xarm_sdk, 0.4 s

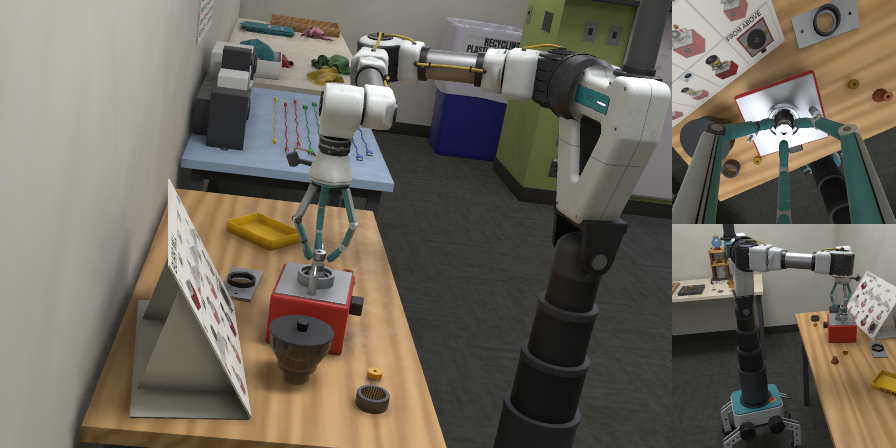R 520 -75 172, 0 0 -100, -92 -39 0, 33, tips 0 -23 200, 20 12 200, -20 11 200. Base. Camera 923 1397 772, -26 -91 -33, -96 23 14
arm.set_servo_cartesian([520.4, -74.7, 172.2, 179.8, 0.0, -67.2])
arm.set_gripper_position(161)
arm.move_thumb(0.0, -22.9, 199.5)
arm.move_index(20.0, 11.6, 199.5)
arm.move_middle(-20.1, 11.3, 199.8)
base.move(0.0, 0.0, 0.0)

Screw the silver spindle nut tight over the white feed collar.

arm.set_servo_cartesian([520.8, -74.4, 172.8, 179.8, 0.1, -37.9])
arm.set_gripper_position(160)
arm.move_index(20.0, 11.8, 199.5)
arm.move_middle(-20.2, 11.3, 199.8)
base.move(0.0, -0.1, 0.0)
